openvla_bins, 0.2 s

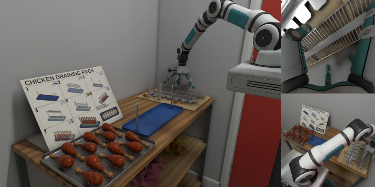R 294 -59 1471, -2 95 30, 58 -24 78, 139, tips 0 -77 147, 113 -37 129, 46 63 147, -46 63 147, -113 -37 129. Base. Camera 1234, 2 -95 -30

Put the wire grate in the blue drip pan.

128 129 129 128 128 128 224 128 128 128 128 128 128 128 128 128 128 128 128 128 128 128 128 128 128
